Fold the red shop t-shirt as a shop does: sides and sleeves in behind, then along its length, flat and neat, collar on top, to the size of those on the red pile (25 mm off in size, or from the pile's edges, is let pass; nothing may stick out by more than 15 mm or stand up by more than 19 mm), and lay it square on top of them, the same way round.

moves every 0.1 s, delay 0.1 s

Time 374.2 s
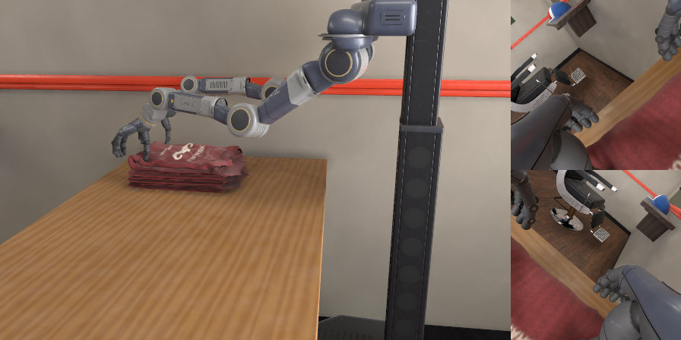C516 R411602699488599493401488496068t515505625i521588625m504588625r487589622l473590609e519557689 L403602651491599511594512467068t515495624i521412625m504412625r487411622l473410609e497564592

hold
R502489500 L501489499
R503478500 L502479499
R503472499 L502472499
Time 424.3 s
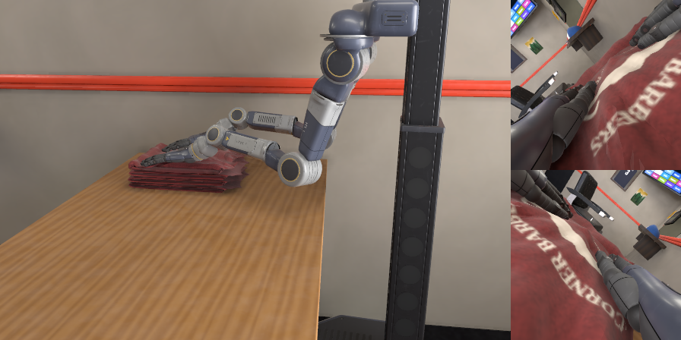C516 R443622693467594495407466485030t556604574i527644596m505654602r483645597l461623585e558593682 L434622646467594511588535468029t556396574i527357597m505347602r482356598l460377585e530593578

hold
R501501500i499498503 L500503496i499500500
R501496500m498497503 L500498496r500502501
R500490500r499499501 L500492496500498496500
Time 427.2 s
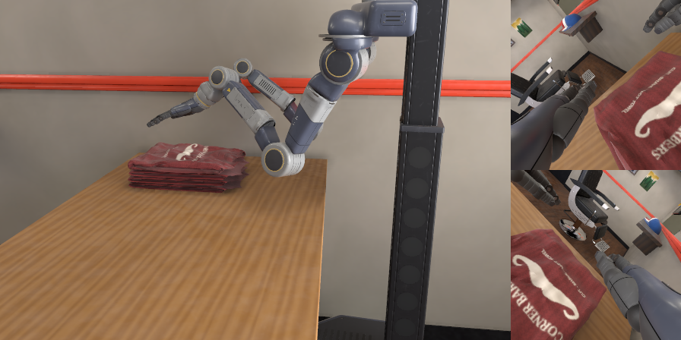C516 R456583694482598497403482487030t556604575i527643597m504653602r482645597l461623585e548588687 L447584637483598506594518470030t556396574i527357597m504346602r482356598l460377585e521588582

R524487499 L524486496500501499500
R525487499501501499500 L526486496500501499500
R526487499501501498500 L527486497499500499500
R526486499500501498500 L527485496499500499500
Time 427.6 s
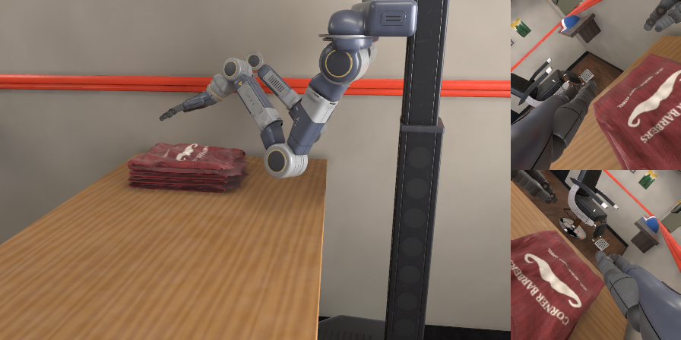C516 R468577693483599498402483488030t556604575i527643597m504653602r482645597l461623585e551589687 L459577636485599506594516469030t556396574i527357597m504346602r482356598l460377585e522589583

R526486499 L526485496
R525487498500501499500 L525486497499501499500
R524487498 L524487497499501498500
R522488499500501499500 L523488497
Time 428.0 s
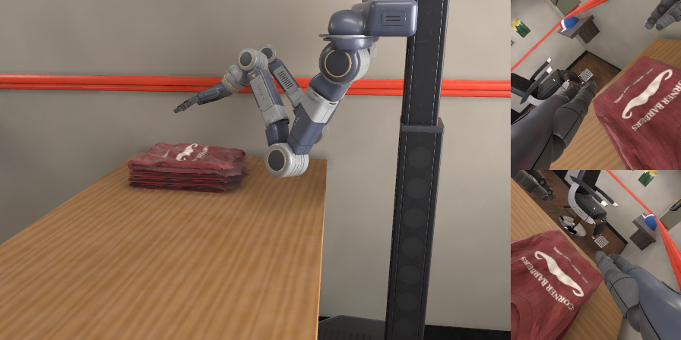C516 R478572693484599498402484490030t556604575i527643597m504653602r482645597l461623585e552589688 L469572635486599505593515468030t556396574i527357597m504346602r482356598l460377585e522588585

R520489499500501498500 L521489497
R518490499 L518490497
R515492499 L515492497500500499500
R511494499 L511494498
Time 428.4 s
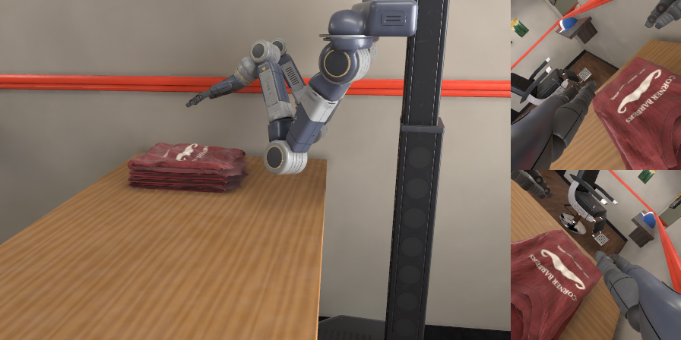C516 R487567693486599498401485491030t556604575i527643597m504653602r482645597l461623585e551589689 L478567633487599505594514468030t556396574i527357597m504346602r482356598l460377585e521588587

L506497498
L502499499
hold
hold
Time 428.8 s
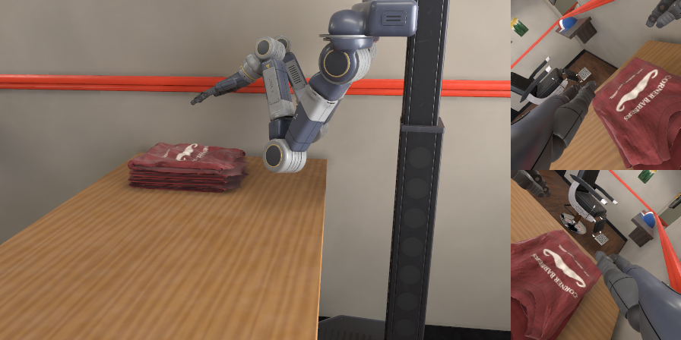C516 R488567693486599498401486491030t556604575i527643597m504653602r482645597l461623585e551589689 L479566633487599505594514468030t556396574i527357597m504346602r482356598l460377585e521587587

R501499499t501500500i500499501
Rt516486508i498493508m500495504r501498501
Rt522459526i497484516m500486512r502492508l501497503
Rt506429542i495475521m500472518r503483515l504495506
